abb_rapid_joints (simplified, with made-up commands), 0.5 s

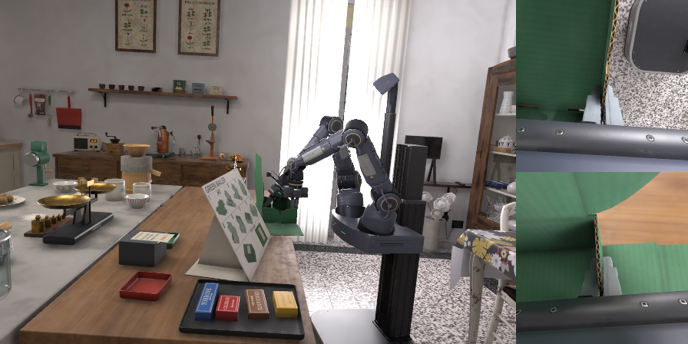R joints -48 42 -40 113 -67 4 82, 537 -109 21, 60 0 -80, 0 -100 0, 3. L joints -10 36 21 102 -34 61 -41, 424 59 40, -2 0 -100, -100 1 2, 3. Torso joints 460. Base. Camera 866 1660 463, -16 -98 -15, -99 15 6
T_ROB_R: MoveAbsJ [-47.7,41.6,-39.9,113.5,-66.7,4.1,81.8], v10, fine, tool0;
T_ROB_R: g_MoveTo 2.9;
T_ROB_L: MoveAbsJ [-9.5,35.6,21.2,101.9,-34.4,60.5,-40.6], v10, fine, tool0;
T_ROB_L: g_MoveTo 3.1;
Set_torso [460.1];
Set_base [0.0,0.0,0.0];

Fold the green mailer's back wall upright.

T_ROB_R: MoveAbsJ [-50.9,44.0,-44.3,113.9,-66.9,1.0,84.0], v40, fine, tool0;
T_ROB_R: g_MoveTo 0.0;
T_ROB_L: MoveAbsJ [-9.9,35.5,20.9,102.4,-35.0,59.4,-39.6], v10, fine, tool0;
T_ROB_L: g_MoveTo 23.1;
Set_base [0.0,0.1,0.0];
